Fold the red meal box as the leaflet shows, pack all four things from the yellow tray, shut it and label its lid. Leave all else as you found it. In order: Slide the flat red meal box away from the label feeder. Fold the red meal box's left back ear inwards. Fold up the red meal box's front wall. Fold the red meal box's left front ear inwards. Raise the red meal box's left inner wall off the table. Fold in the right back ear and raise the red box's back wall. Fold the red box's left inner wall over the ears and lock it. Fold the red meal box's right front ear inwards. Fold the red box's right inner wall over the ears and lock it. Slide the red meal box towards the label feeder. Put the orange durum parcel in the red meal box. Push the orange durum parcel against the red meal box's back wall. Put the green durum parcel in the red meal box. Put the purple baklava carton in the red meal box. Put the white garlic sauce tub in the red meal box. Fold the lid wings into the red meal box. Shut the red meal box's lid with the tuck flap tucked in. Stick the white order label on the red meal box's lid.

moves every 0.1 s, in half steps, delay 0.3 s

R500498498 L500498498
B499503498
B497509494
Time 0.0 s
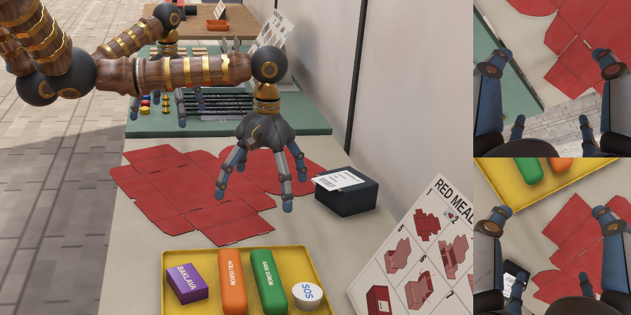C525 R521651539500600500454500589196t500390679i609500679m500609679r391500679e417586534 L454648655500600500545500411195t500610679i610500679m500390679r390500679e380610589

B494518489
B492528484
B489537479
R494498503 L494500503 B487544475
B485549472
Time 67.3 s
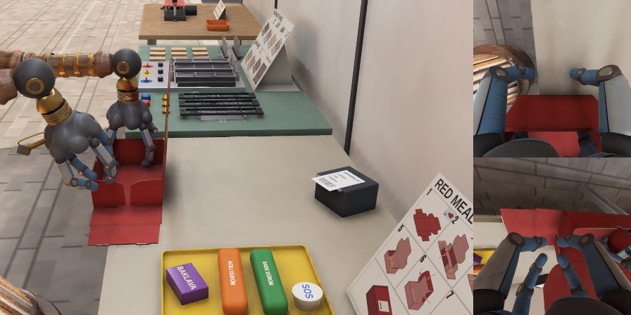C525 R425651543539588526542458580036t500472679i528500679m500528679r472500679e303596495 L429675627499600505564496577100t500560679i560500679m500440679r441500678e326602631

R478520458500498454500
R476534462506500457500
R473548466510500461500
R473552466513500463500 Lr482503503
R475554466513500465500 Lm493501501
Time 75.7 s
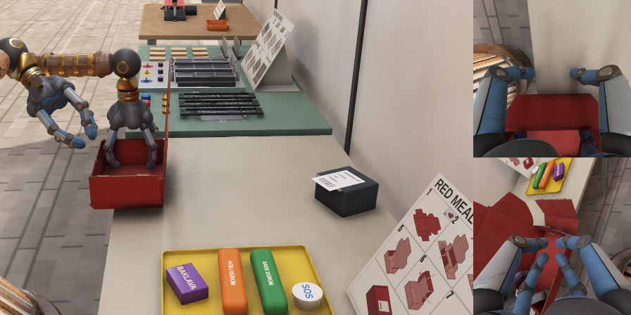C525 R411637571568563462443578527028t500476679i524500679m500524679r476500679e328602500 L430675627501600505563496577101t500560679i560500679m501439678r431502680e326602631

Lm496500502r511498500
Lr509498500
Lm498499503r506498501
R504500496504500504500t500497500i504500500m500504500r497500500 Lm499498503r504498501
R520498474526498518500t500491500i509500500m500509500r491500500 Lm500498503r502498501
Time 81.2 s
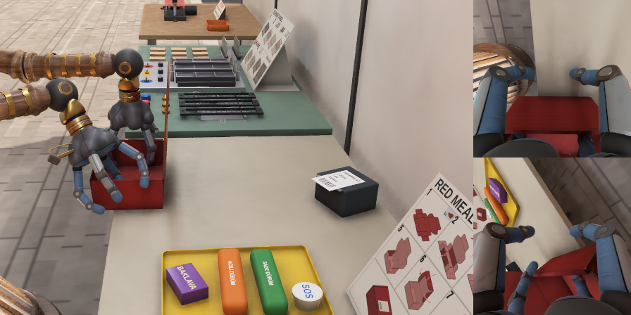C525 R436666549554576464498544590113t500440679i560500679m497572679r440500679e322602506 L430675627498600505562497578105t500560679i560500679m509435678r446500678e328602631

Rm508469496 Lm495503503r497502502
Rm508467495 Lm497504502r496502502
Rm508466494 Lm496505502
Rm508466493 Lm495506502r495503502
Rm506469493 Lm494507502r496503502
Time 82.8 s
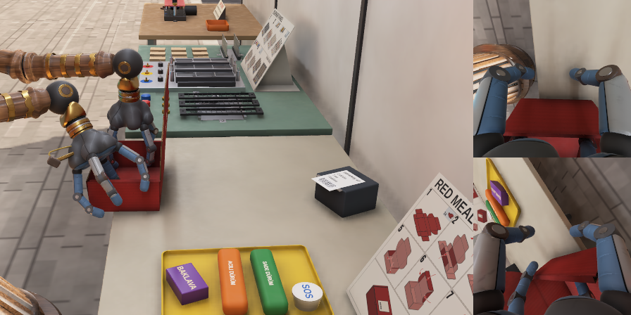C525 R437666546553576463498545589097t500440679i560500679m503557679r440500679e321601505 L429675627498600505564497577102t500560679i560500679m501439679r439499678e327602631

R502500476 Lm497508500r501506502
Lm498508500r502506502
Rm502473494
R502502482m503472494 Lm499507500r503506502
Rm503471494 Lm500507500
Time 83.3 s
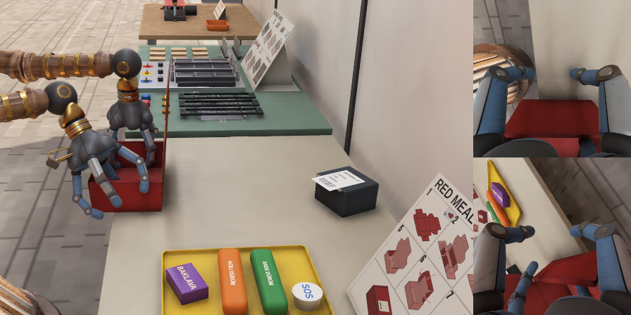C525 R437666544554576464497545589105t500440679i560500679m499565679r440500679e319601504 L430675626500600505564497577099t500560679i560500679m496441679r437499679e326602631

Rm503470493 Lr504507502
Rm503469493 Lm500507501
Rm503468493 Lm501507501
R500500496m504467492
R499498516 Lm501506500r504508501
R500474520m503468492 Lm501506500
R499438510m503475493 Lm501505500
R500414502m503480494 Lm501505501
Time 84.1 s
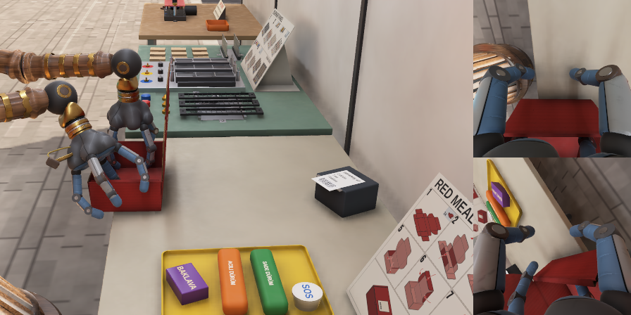C525 R437666545554576463498544590100t500440679i560500679m500559679r440500679e319601504 L430675626500600505564496577099t500560679i560500679m498441679r439499679e326602631

R500406498m502482494
R500424498507492507500m500481495 Lm500503502
R502454502522476516500m499478494 Lm500501502
R503476506532464521500m499477494 Lm500499502
R501486510538458523500 Lm499498503
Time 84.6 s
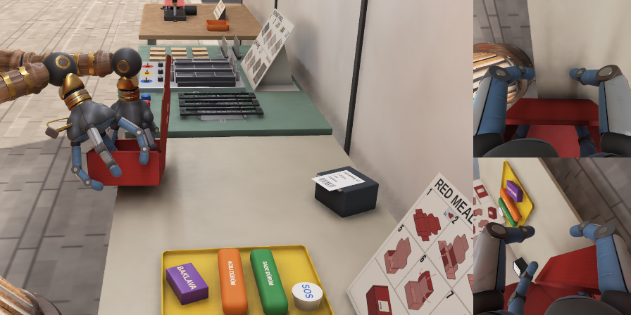C525 R436648550553577464496544590099t500440679i560500679m503558679r440500679e322602506 L430674626501600504564496577096t500560679i560500679m500444678r441500678e326602631

R501490514542456522500m501480494 Lm498496503r501507502
R502490518542456524500m503484494 Lm498494503
R502492520542456524500m503488495 Lm497492504r501506503
R506494520544454524500m503493497 Lm497491504r501506503
R504494524549448526500m503496498r498505501 Lm497490504
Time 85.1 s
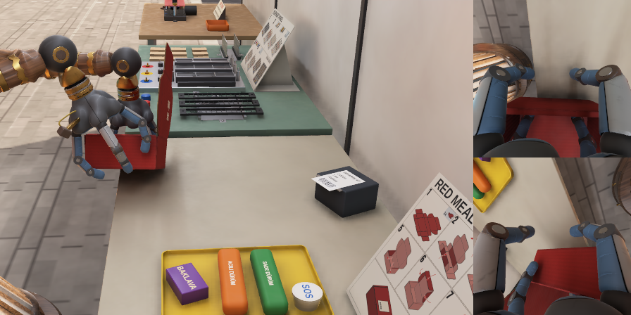C525 R437644555541591509459510591090t500440679i560500679m499549678r440500679e317601503 L431674626501600504564496577093t500560679i560500679m502447677r441501678e326602631

R503496530551444528500m503498499r495515502 Lm496489504r500505503
R501498532549444528500m504500500r493523504 Lm496488504
R495500529534458519500m505501500r490530505 Lm495486504r496502503
R488500521m507498499r486535508 Lm494485504r493501503
R485500515507480507500m508497499r483538508 Lm492484504r490497503
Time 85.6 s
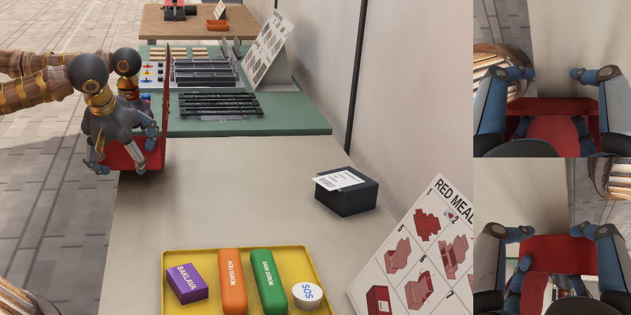C525 R438643562509583555431466564092t500440679i560500679m497552677r448475673e329602507 L431673626501600505563496577094t500560679i560500679m502446678r444504678e326602631

Rm509497498r481540508 Lm491483504r488495503
R487504515503482506500r479543507 Lm491482504r487494503
R487506515m510495497r478546506 Lm490481504r487493503
R489508509502486504500m511494497r476549506 Lm490480504r486496503
R490512499502492504500m512494497r474552505 Lr485495503
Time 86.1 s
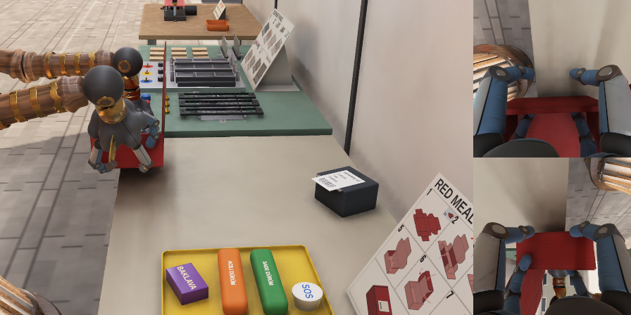C525 R439642563501577564428457554100t500440679i560500679m496559679r449476673e335603509 L430673627500600506563496578095t500560679i560500679m503445677r446507678e327602631

R493514493502494504500r474553503 Lm489479505r484494504
R495514488502494504500m513491497r474552501 Lm489479505r483493504
R493518487500496502500m514489497r474549500 Lm490478505r482492504
R493522487500496500500m515486497 Lm490478504r482491503
R489524487500496502500m515485496r478540498 Lm490477504r481491503
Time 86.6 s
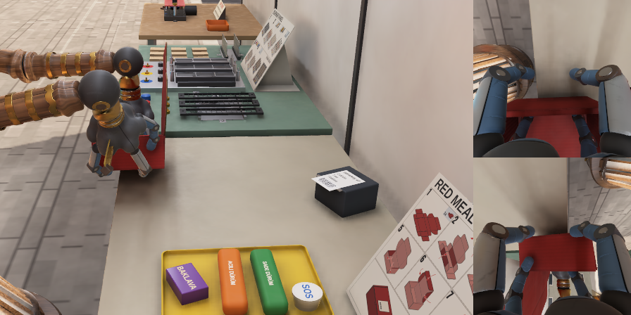C525 R439645560505577563433456560105t500440679i560500679m496565679r444485678e333603508 L430674628499600506563496578097t500560679i560500679m501444678r445506678e327602631

R487528487498496502500m515483496 Lm491477504r480490503
R489532489498492502500m515481495r483531497 Lr480489503
R489532493496490502500m514480495r486528497 Lm492477504r480488503
R489534493496490500500m514479495r488527497 Lr480488503
R489534495496490500500m512480494r490526497 Lr480488503
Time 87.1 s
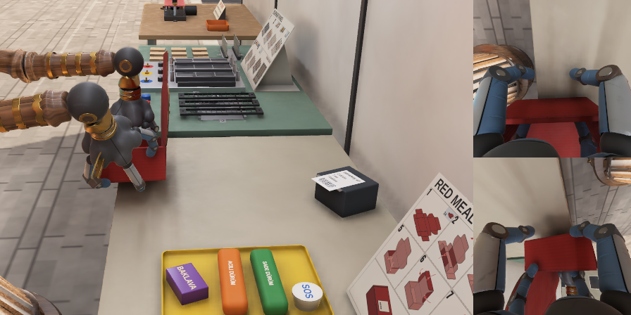C525 R440651554513579560442456569107t500440679i560500679m499566680r434506680e328602507 L430674628499600506562496578099t500560679i560500679m499442678r443504678e327602631

R490532497494488501500m511480494r491525497 Lm493478503r479488502
R490530499496488500500r493524497 Lr480489502
R490530499496490500500m509482495r494523497
R490528501496490500500r495519498 Lm495480503
R490522503498492498500m507483495r496518498 Lr483493502
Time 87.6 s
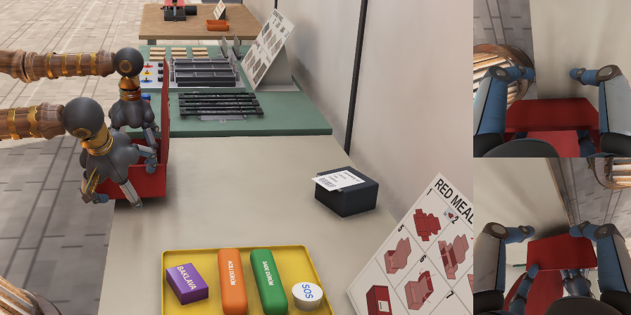C525 R440659550516581557447458574101t500440679i560500679m503561678r433508680e325602506 L430674628499600506562496578102t500560679i560500679m498439679r440499679e327602631

R488516505498496498500m506484496r497520498 Lm497484502r486495502
R490510505498498498500r498519498 Lm498487502r489496502
R491508507500500498500m504487497r499518498 Lm498490502r492497502
R491506507r500517498 Lm499493502r495498501
R493504507500494498500m503489498r502515498 Lm499496502r498498501
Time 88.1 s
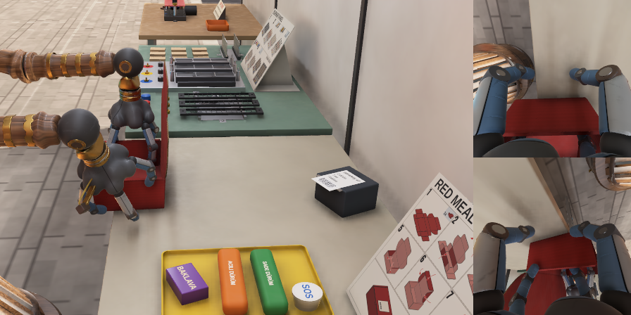C525 R438666548518582554453459578097t500440679i560500679m506556677r435507680e322602506 L430674628499600505562497578109t500560679i560500679m497431680r431494680e327602631

Rm502490498r504514498 Lm500499502r501499501
Rm501491499r505512498 Lm501501501r503500501
Rm501492499r507511498 Lm501503501r505501501
Rm500493499r508509498 Lm501505501r506502501
Rm499494499r509508498 Lm500507501r507503500
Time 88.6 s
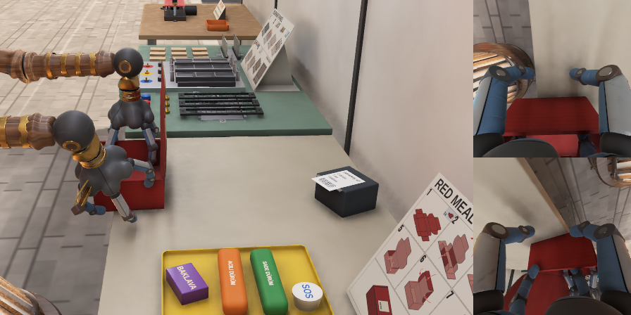C525 R438667548521582554456459580096t500440679i560500679m506555677r433509680e320601505 L430674627499600504562497578111t500560679i560500679m498430680r430495680e327602631

Rm498495500r508506498 Lm500508501r509503500
Rm497496500r507505499 Lm500510501r510504500
Rm497497500r506503499 Lm500511501r512504500
Rt500496500i504500500m497502500r500502500 Lm500512501r513504500
Rt500495500i505500500m497505500r496501500 Lm500513500r514504499
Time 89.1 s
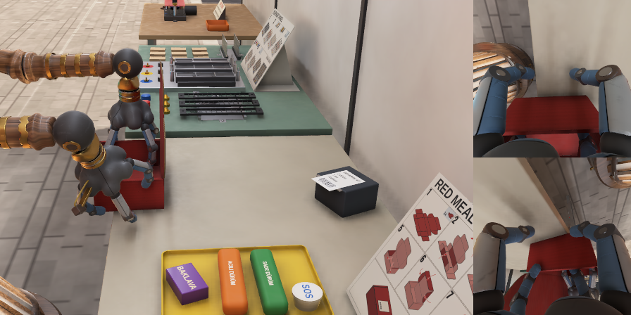C525 R438667548520582554455459579095t500440679i560500679m504555678r440510678e320601505 L430674626500600504563497578108t500560679i560500679m499432679r432497679e327602631

R496498502500498500500m497507500r495500500 Lm500514500r516504499
R496498502500500500500m499507500r494499500 Lm500515500r514503499
R498492502m500505501r494498501 Lm501516500r512502500
R498476502m501504501r494497501 Lm502517499r509501500
R498460502r496496501 Lm502518499r506500500
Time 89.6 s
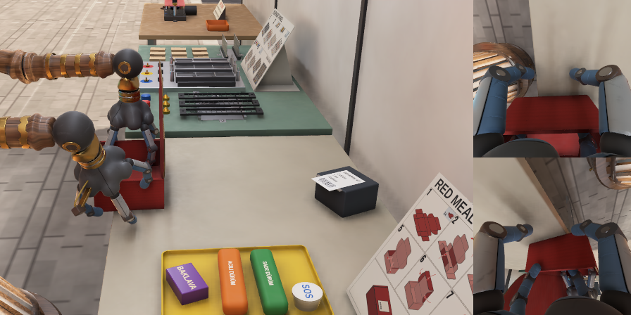C525 R437667548520582554454459579105t500436679i564500679m499560678r440509678e320601505 L430675626499600504563498578106t500560679i560500679m499434679r440501679e327602631

R500448502500498500500m500501500r499494500 Lm502519499r503500500
R504438504502490500500t500504500i496500500m500495500r505495500 Lm503520499r501499501
R509426509508474497500t500505500i495500500 Lm503521499r499499501
R511430527510460497500t500504500r505499500 Lm503520498r498499501
R507454560508452499500t500504499i494500499m500494499r506499499 Lm503515499r497499502
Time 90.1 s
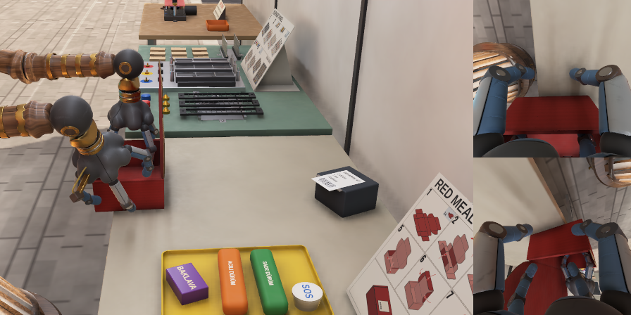C525 R437657548519582555453459578110t500436679i565500679m500565679r434502679e319601505 L430675626498600504563498578106t500560679i560500679m498435679r447502678e328602630

R503478582506452501500t500501500i499500500m500499500r502500500 Lm502511499r495499502
R501488580504458502500 Lm502508500r494500502
R499492560502468500500m500502500 Lm502507501r493500503
R499494530502484500500t500499500 Lm502505501r491500503
Lm503504501r490500503
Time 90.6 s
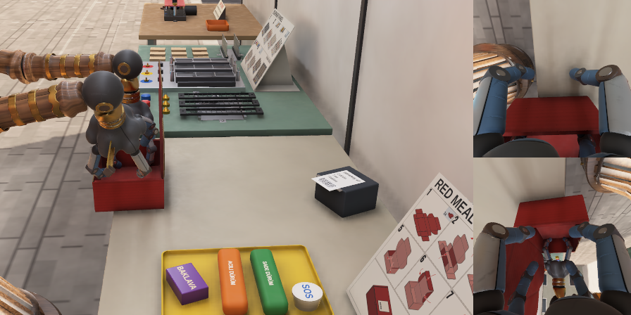C525 R438644561497577563427455551097t500441678i559500678m500558679r441500679e335603509 L430675626499600506563496578094t500560679i560500679m500447677r447500677e327602631

Lm503503501r489500503
Lm503502502r488500504
Lm503500502r487500504
Lm503499503r486500504
R498500504 Lm504498503r485500504
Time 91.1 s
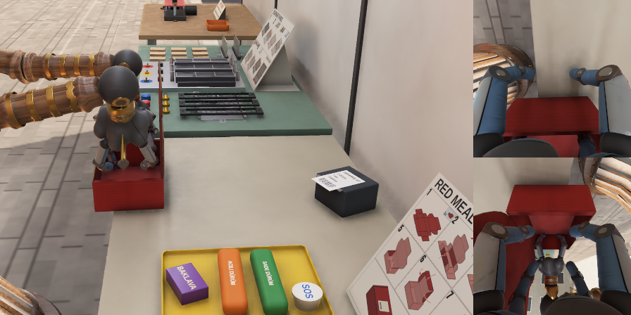C525 R438643567490576564422455543100t500440679i559500679m500560679r440500679e342603511 L430675627499600506562496578094t500560679i560500679m499446677r446500677e327602631

Lm504497503r484501504
Lm504496503r483501504
Lm505495503r482502504
Lm505494503r481502503
Lm505493503r480503503
Lm506492503r479503503
R499514506 Lm506491503r478504503
R497540516 Lm506490503r477504503
R498554520 Lm506490503r478504503
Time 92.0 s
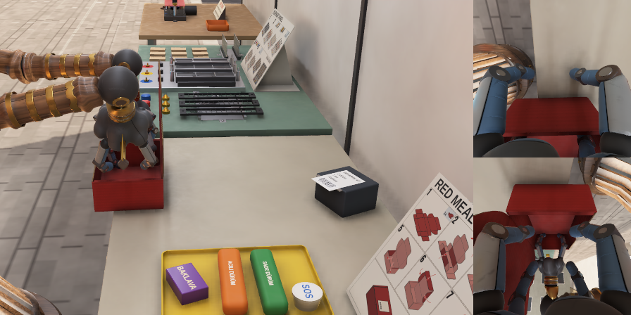C525 R437643567490576564422454543100t500440679i559500679m500560679r440500679e342603511 L430675627499600506562496578095t500560679i560500679m499445678r445498678e327602631

R497546516 Lm506489503
R497536510 Lm506489503r481505503
R497542512i504495501 Lm506488503
R495542511i507495502 Lm506488503r486504503
Ri510489502 Lm506488503
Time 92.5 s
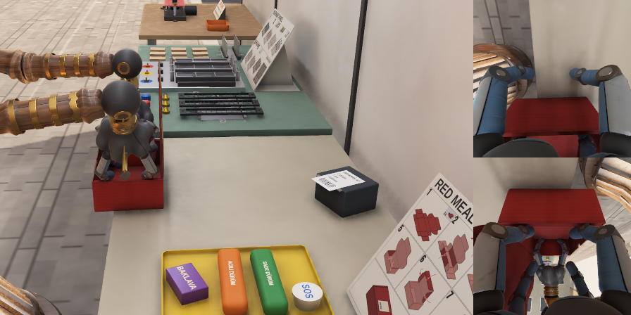C525 R437652570490577563422454543100t500440679i556504678m500560679r440500679e342602512 L430675627500600506562495578096t500560679i560500679m500444678r438499678e327602631

R496526496t500491502i514488502m500502500r498500500 Lm506488503r492504502
R495520494t500490502i516487502 Lr495504502
R497500488t500489502i518486502 Lr498504501
R498466478t500489501i519489501 Lr501504501
R501442472t500492501i520488500 Lr504503501
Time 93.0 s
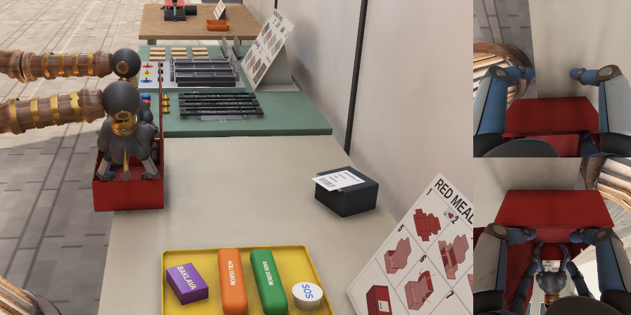C525 R438655572491579561422457545095t500445678i552508678m500560679r440500679e342602512 L430674627501600505562495578100t500560679i560500679m500441679r430500680e326602631

R502444478t500501500i515490499 Lr506503501
R501462488t500504500i497502500 Lr507503501
Rt500505499i491506500 Lm502491502r508503501
R498496502i490507500 Lm501491502r510502500
Lm500491502r512502500
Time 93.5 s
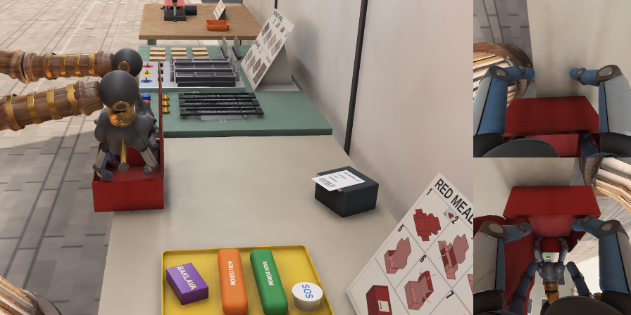C525 R438645568491577563422455544109t500433680i572493679m500561679r439500679e342603511 L431674627501600505563496578101t500560679i560500679m503439679r431501680e327603631

Lm499491502r514502500
Lr515502499
Lm498492502r517501499
R498498502 Lm497492503r518501499
Lr515500499
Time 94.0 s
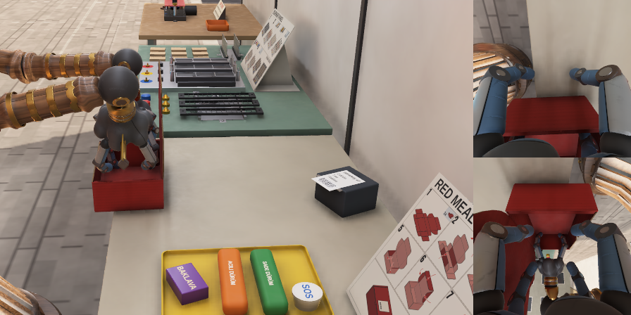C525 R438643567490577564422454543104t500438679i563500679m500561679r439500679e342603511 L431674627501600505563496578101t500560679i560500679m503439679r431501680e327602631

Lm497492503r513500499
Lr509499499
Lm498492503r507499500
R498500502498502500500t500502500i498500500m500498500r502500500 L488526505t500502500i502500500m498490503r504498500
R494500503490512501500t500508500i492500500m500495500r505500500 L490512501r503498501
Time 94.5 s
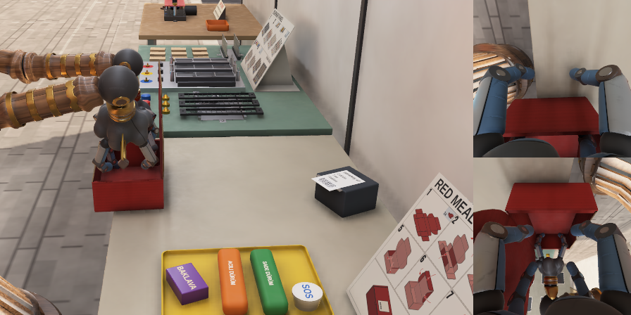C525 R437643568490576564422454543104t500438679i562500679m500561679r439500679e342603511 L430675627499600505563496578101t500560679i560500679m501439678r444502678e327602631

R492498503478524504500t500506500i490500500 L494494497m497490503r501498501
R490496501474530504500t500505500i495500500m500495500r505500500 L497482486r501498500
R488498501474532504500t500504500i495500500m500495500r505500500 L500472478t500498500i498500500m499500500r504499499
R488500503472532505500t500501500i499500500m500499500r501500500 L500474476500498498500t500495500i495500500m501504498r501500500
R488500501472532505500t500505499i492500498m500493498r507500498 L498480480494498499500m502505498r499500500
